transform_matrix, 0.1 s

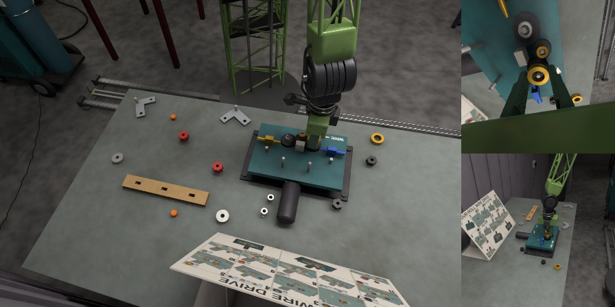R 821 -52 933, 0 0 -100, -88 47 0, 36. Base. Camera 1264 -305 1648, -54 3 -84, 20 97 -10
matrix: -0.467 -0.884 0.001 0.821 -0.884 0.467 -0.002 -0.052 0.001 -0.001 -1.000 0.933; gripper: 0.036
base: 0.000 0.000 0.000

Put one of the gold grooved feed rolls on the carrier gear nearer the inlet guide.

matrix: -0.467 -0.884 0.001 0.821 -0.884 0.467 -0.002 -0.052 0.002 -0.001 -1.000 0.931; gripper: 0.024
